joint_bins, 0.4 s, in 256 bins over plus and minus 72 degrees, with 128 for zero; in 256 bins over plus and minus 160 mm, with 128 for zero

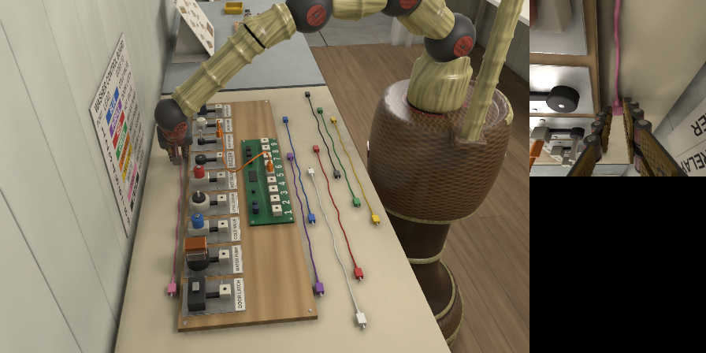R joints -24 53 31 45 -41 61 116, 784 166 29, 21 -53 -82, 93 37 0, 16. Torso joints 274. Base. Camera 344 1217 807, 13 -78 -62, -99 -15 -1

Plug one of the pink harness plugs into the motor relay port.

128 127 128 129 128 128 128 0 128 128 128 128
